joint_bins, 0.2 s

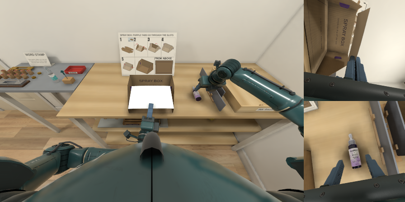R joints 56 54 -56 100 55 -77 40, 555 -295 865, 45 0 -89, 0 -100 0, 55. L joints 29 23 -89 117 -69 -84 -4, 399 5 896, 98 -12 16, -16 0 99, 2. Torso joints 341. Base. Head 0 49. Camera 108 0 1267, 66 0 -75, 0 -100 0

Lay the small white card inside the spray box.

128 128 128 128 128 128 128 129 125 129 129 123 132 131 133 0 128 128 128 128 128 128
